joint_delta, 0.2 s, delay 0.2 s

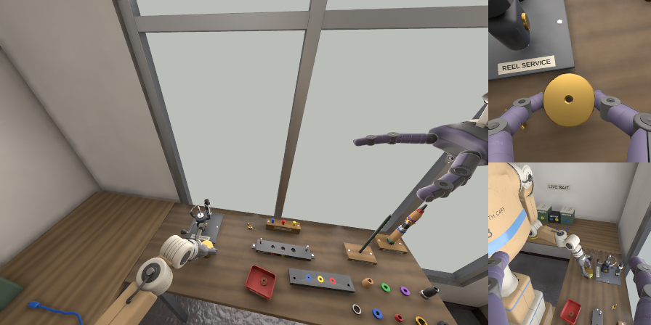R joints 94 47 -58 79 -84 61 134, 375 -173 580, -23 92 -31, 97 24 -1, 126, tips 0 -74 146, 0 74 147. L joints -6 8 -11 101 -4 -64 104, 402 247 63, 50 -3 -87, -7 -100 0, 43, tips 0 30 146, 0 -30 146. Torso joints 654. Base. Camera 101 18 740, 79 18 -58, 22 -98 0

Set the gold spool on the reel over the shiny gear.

R500500499500500500500500 L515430591654432335457485t500478492i500533488 B500500500
